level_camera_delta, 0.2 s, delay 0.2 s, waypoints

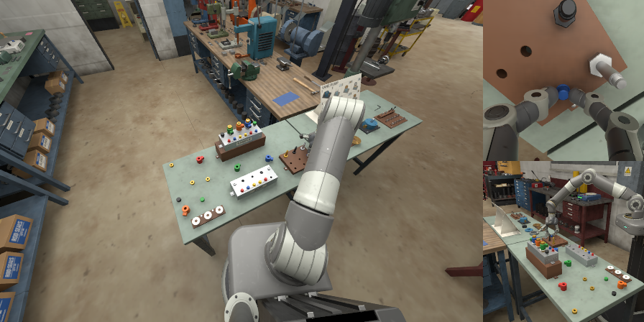R 443 815 665, 1 100 4, 26 -4 96, 12, tips 0 -19 176, 30 124 157, 0 16 179, -30 125 157. Base. Camera 866, 0 81 59, 100 0 0

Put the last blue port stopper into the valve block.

R500495500501502500488t500511495i500491506m500483492r500491508 B500500500
